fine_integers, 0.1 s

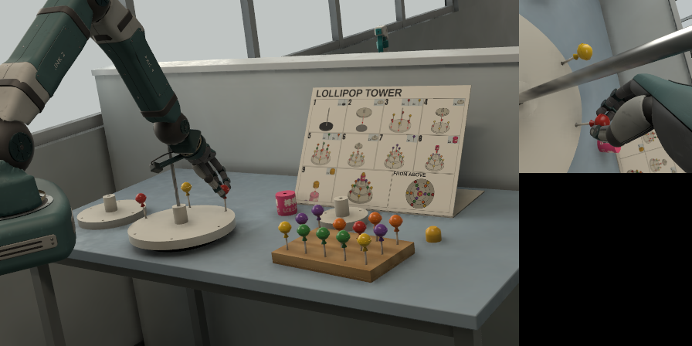R 539 380 91, 38 -10 -92, 44 89 8, 17, tips 16 31 124, 21 61 125, 4 63 125. Base. Camera 30 -1349 598, 32 91 -26, 92 -36 -13
53887,37971,9123,6401,26596,-115,1678,1555,3051,12415,2129,6138,12507,412,6320,12475,0,0,0

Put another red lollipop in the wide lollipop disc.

53824,38096,9092,6007,26358,27,231,1712,3713,12299,2091,5662,12367,433,6104,12395,-14,1,0
